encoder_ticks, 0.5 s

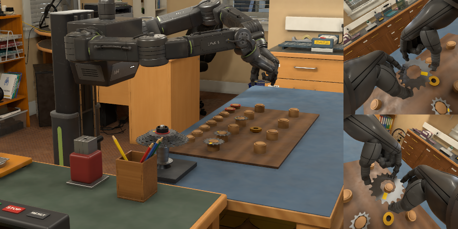R joints 92 13 -85 64 86 -55 33, 649 56 177, -12 27 -96, 91 42 0, 37, tips 12 5 105, 12 71 105, 5 37 61, -8 34 54, -17 33 49. L joints 112 34 -117 84 97 -40 47, 642 107 179, -5 -29 -96, -99 17 0, 37, tips 12 -4 105, 12 -71 106, 5 -36 61, -8 -34 54, -18 -33 49. Torso joints 705. Base. Camera 1162 -1728 557, -42 87 -26, 90 44 -1
3094,2195,1076,2772,3024,1425,2419,37,12,5,105,12,71,105,5,37,61,-8,34,54,-17,33,49,3324,2440,718,3006,3149,1598,2578,37,12,-4,105,12,-71,106,5,-36,61,-8,-34,54,-18,-33,49,705,0,0,2048

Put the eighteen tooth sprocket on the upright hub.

3096,2195,1075,2775,3022,1425,2424,35,13,6,105,12,70,105,5,37,61,-8,34,54,-17,33,49,3326,2444,718,3010,3148,1599,2578,35,13,-5,105,12,-70,106,5,-36,61,-8,-34,54,-17,-33,49,705,-27,-90,1859
